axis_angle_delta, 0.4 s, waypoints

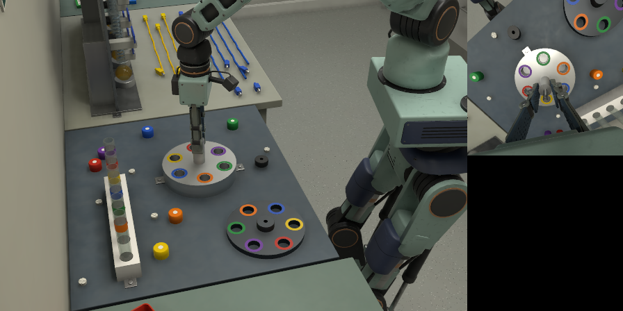R 516 47 99, 0 0 -100, 11 99 1, 27. Camera 462 1125 853, -2 -80 -59, -100 3 -1

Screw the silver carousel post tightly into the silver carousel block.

position: -0.1 0.3 -0.2; rotation: 0.59 0.55 0.59 0.9; gripper: 3.8
